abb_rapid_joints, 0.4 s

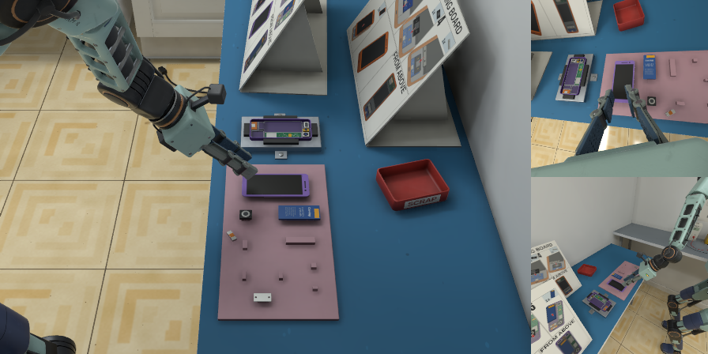R joints 4 46 40 123 -125 41 -52, 547 218 880, 62 8 -78, 12 -99 0, 27. Torso joints 377. Camera 430 -632 1692, 13 70 -70, 98 -18 0
MoveAbsJ [4.4,46.0,39.8,122.9,-124.7,40.6,-51.8], vmax, fine, tool0;
g_MoveTo 26.6;
Set_torso [376.9];

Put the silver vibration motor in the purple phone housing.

MoveAbsJ [19.7,48.0,40.8,136.1,-156.6,46.2,-41.1], vmax, fine, tool0;
